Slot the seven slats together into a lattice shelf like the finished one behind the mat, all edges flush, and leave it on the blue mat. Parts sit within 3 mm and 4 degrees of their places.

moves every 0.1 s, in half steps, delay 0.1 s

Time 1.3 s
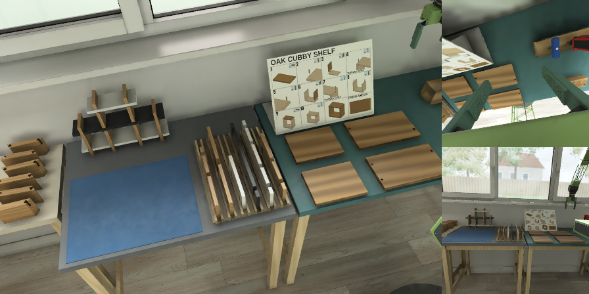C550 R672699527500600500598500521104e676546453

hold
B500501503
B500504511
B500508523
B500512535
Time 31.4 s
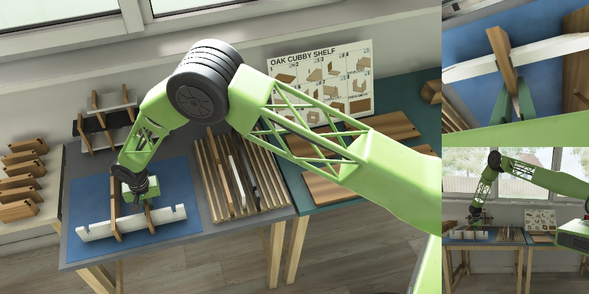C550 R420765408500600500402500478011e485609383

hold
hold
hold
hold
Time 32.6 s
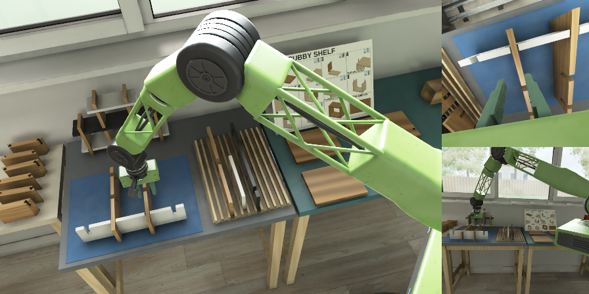C550 R426743412499600500402499479035e495591383

R580486552
R586498555
R586502554
R586504554500500500500
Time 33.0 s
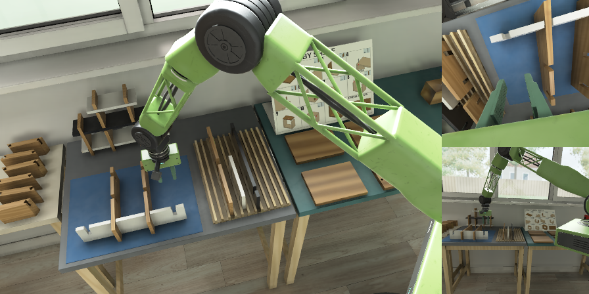C550 R444742423500600500402500478035e504584392

R586504555
R587502556
R582502552
R573502548500498500500
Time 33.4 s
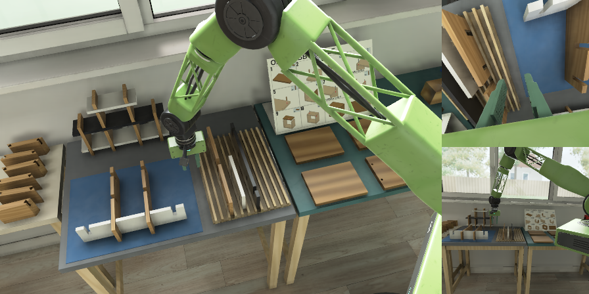C550 R463742435500600500402500478035e513580403

R560502537
R544502528
R530502520
R516502509
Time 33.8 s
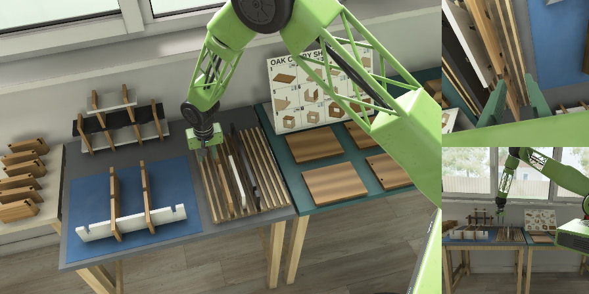C550 R473743442499600500403499477035e519578409

R505500504
hold
hold
hold
R513500504
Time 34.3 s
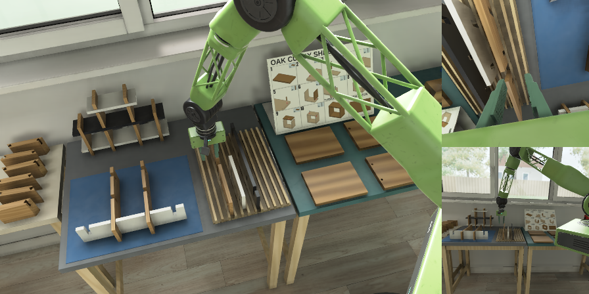C550 R474743442500600500403500477035e519578409

R533502508
R559502514
R580504518
R592506522
